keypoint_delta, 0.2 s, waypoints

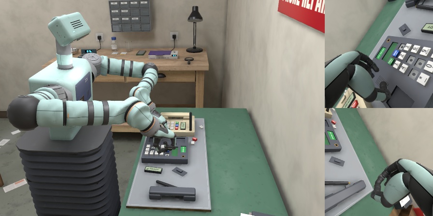R -7 541 786, 0 100 0, 94 0 33, 0, tips 14 33 90, 16 43 91, 6 37 57. L -34 671 1127, 1 100 -1, -92 1 38, 16, tips 14 -20 91, 14 -59 92, 5 -37 62. Base. Camera 756, -1 43 90, 100 3 0

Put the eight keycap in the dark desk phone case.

R500500500t500502499i500498499m500500499 L495500535499500512497500490t500500499i500500500m500500500 B500500500
